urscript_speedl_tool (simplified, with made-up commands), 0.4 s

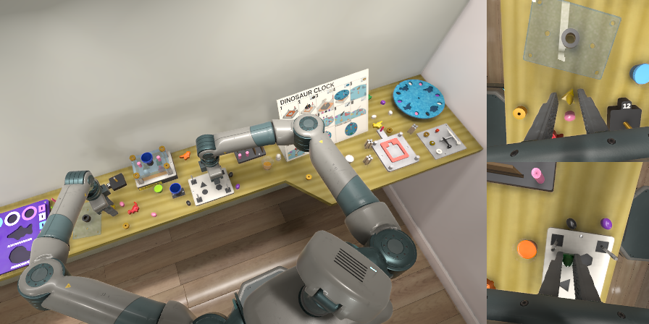R -146 1159 536, 1 100 0, 34 0 -94, 19. L -556 1164 414, 0 100 0, -55 0 83, 38. Base. Camera 2041, -3 88 47, 100 3 0

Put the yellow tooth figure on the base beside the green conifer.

right: speedl(in_tool([-0.001, -0.002, -0.021, 0.01, -0.01, 0.00]), a=5)
right: rq_move(181)
left: speedl(in_tool([0.000, -0.001, -0.002, 0.00, -0.01, 0.00]), a=5)
left: rq_move(255)
set_base([0.000, 0.000, 0.000])
